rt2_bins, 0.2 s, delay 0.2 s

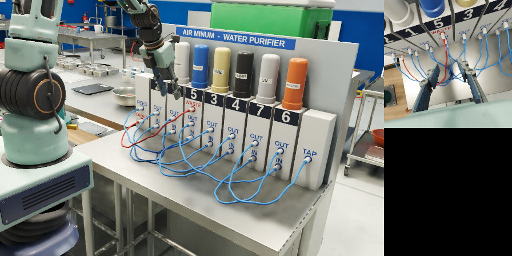R 546 46 263, 43 0 -90, 0 -100 1, 51. Base. Camera -316 -682 563, 76 55 -36, 60 -80 5

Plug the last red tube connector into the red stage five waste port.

0 113 128 131 128 128 128 77 128 128 128
